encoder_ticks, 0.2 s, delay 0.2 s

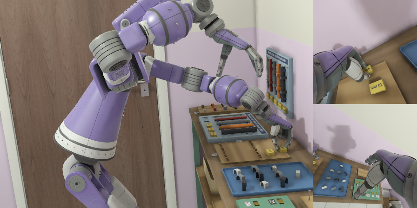R joints 41 112 9 110 97 -76 39, 423 -414 359, 0 0 -100, 96 -29 0, 96, tips 15 -12 123, 21 106 124, 4 106 125, -13 107 122. L joints 96 -16 -85 39 35 -69 73, 629 -139 9, 0 0 -100, -99 -14 0, 7, tips 15 -31 124, 15 -63 125, 6 -43 71, -10 -41 63. Torso joints 442. Base. Camera 154 -1756 626, 1 97 -25, 100 -3 -8
2513,3321,2152,3299,3147,1178,2496,96,15,-12,123,21,106,124,4,106,125,-13,107,122,3144,1868,1086,2496,2448,1265,2875,7,15,-31,124,15,-63,125,6,-43,71,-10,-41,63,442,0,0,2048

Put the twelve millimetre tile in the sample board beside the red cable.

2511,3320,2151,3301,3145,1179,2498,96,15,-12,123,21,106,124,4,106,125,-13,107,122,3189,1965,1075,2684,2489,1181,2913,0,17,-45,120,17,-51,122,6,-43,67,-10,-41,59,443,0,0,2048
